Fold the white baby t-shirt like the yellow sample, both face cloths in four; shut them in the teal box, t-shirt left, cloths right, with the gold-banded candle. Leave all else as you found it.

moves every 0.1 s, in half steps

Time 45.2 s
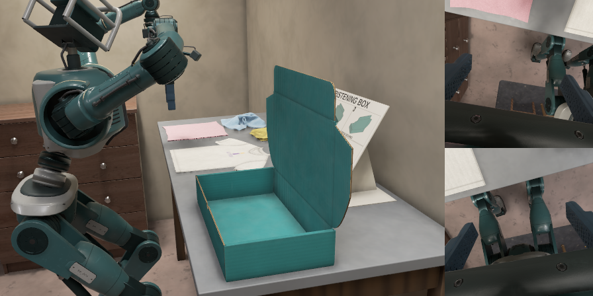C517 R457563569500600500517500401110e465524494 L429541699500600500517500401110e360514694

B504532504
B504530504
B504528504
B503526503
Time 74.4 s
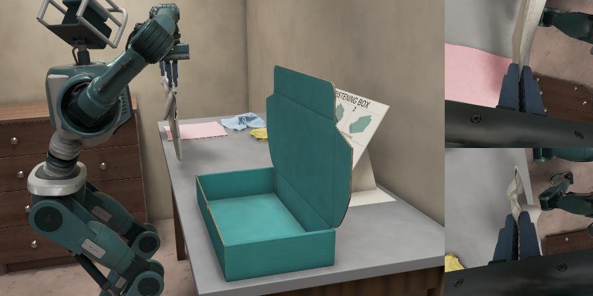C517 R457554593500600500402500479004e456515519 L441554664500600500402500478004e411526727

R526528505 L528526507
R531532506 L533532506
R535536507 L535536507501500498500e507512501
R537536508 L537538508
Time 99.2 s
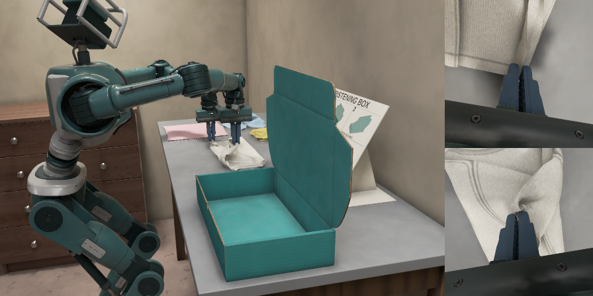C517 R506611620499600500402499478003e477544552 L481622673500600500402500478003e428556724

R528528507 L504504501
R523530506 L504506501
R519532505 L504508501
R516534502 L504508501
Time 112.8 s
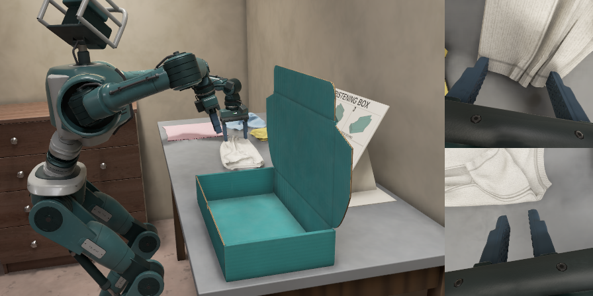C517 R490596608525597506521500402025e471534530 L506624678503600501402503478072e439558713

L500508500
L500508500
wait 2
L500508500
hold
L500506500
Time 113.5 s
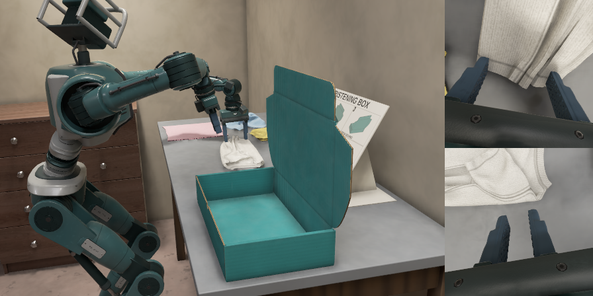C517 R490596608525597506521500402025e471534530 L506625678503600501402503478072e439559713

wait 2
L496506499
L491506498
L487506497
L481506498
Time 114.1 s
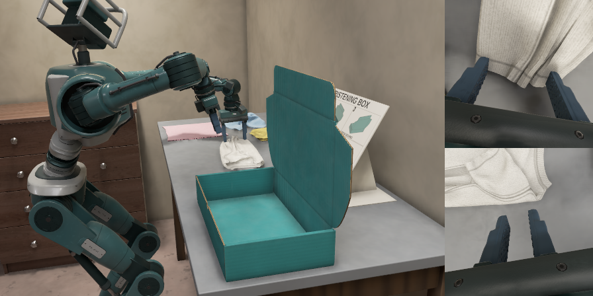C517 R490596608525597506521500402025e471534530 L505624678503600501402503478072e439559714

L480506497
L481506498
L487506497
hold
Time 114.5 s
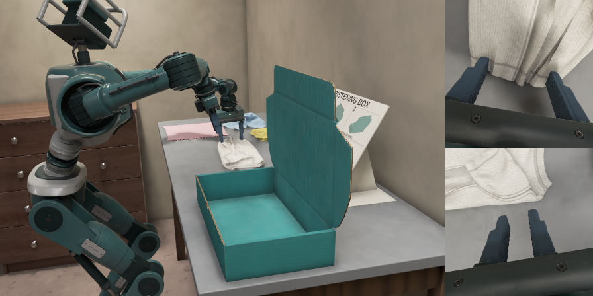C517 R490596608525597506521500402025e471534530 L501624677503600501402503478072e437559716

hold
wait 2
L493508499500500500538
L487508497
L484506498
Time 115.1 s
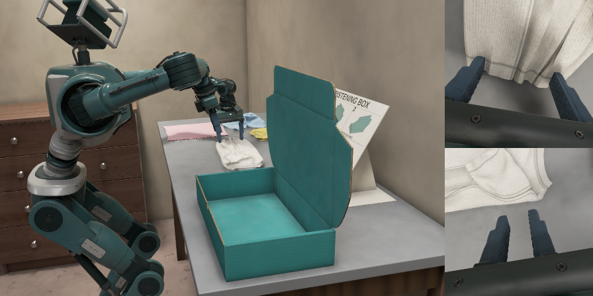C517 R490596608525597506521500402025e471534530 L500624677503600500402503478085e436559717

L483508499
L486508499
L486508499
L488508499
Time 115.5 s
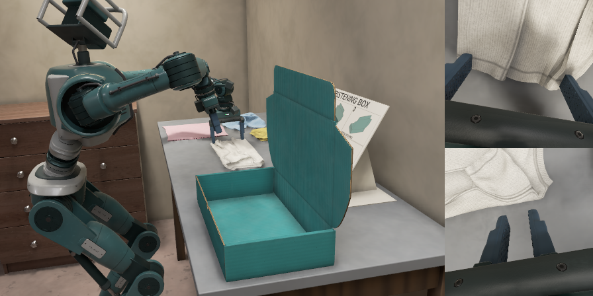C517 R490596608525597506521500402025e471534530 L498624676503600500402503478110e435558718

L490508500
L493508499
hold
hold
hold
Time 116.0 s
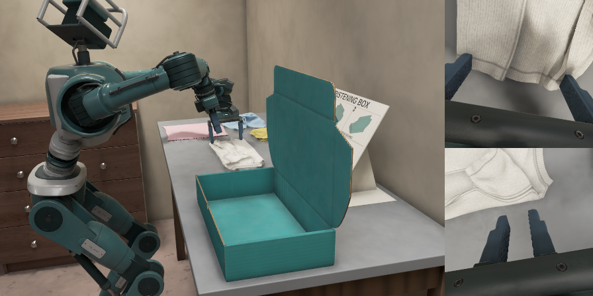C517 R490596608525597506521500402025e471534530 L496624676503600500402503478110e435558719

R497502508 L499490502
R492502517 L499472502501502498500
R488502529 L502462501501510498500
R484502536498498499500 L504464501501520498500
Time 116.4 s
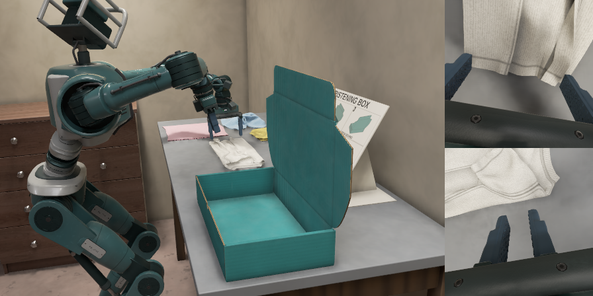C517 R488596612525597506521500402025e472534533 L496619676503600501402503483110e434557719

R483506538 L507472501502526501500
R484506536 L512478501502526501500e506484492
R491504524501500498500 L507486501500516500500
hold
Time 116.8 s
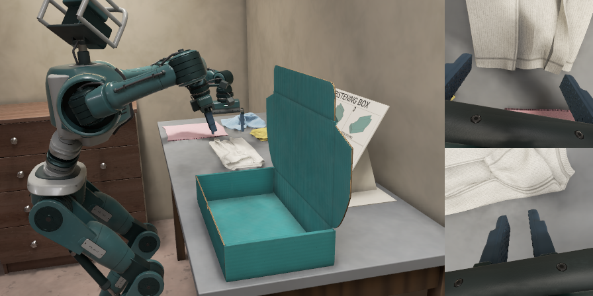C517 R486597619526596506522500402025e474534541 L498615677503600501400503497110e435554718

L500500500
hold
R500500503 L503498500500502500460
R496500515 L507492501503512500460
